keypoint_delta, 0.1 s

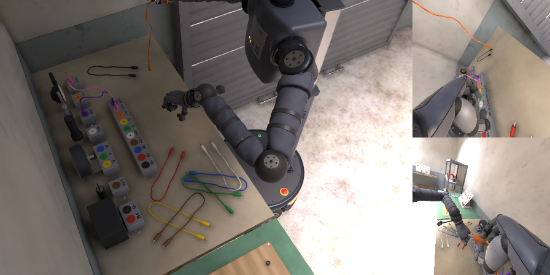R -149 751 1066, 29 88 -37, -22 -31 -93, 1, tips 19 34 106, 19 56 108, 7 45 62, -10 43 56, -22 42 51. L -120 1053 839, -32 94 -13, 62 10 -77, 16, tips 17 -25 107, 17 -69 108, 6 -44 74, -10 -40 66, -21 -39 60. Base. Camera 1214, 0 82 57, 100 0 0

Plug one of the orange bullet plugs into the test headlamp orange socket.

R545521490506497498511499506t501514493i503487492m500500500r500500500l500500500 L502504519499498491495498500t500500500i500500500m500500500r500500500l500500500 B500500500
